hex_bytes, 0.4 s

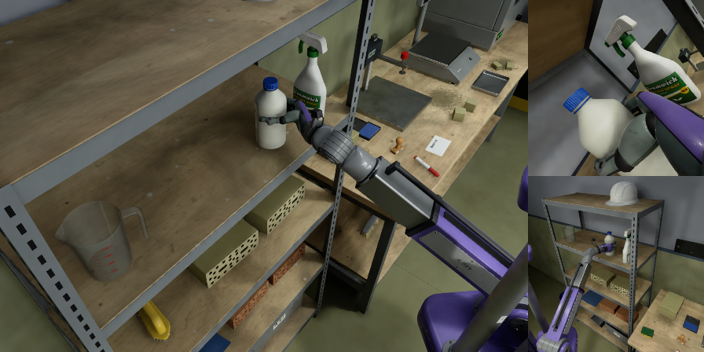R 11 708 958, -96 8 26, 26 0 97, 77, tips 15 1 123, 21 96 121, 3 90 123, -13 92 120, -28 91 104. Camera 1300, 0 71 70, 100 1 0

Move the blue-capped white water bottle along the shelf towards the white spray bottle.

77B80680D800800800553800800800800800800800800800800800800800800800
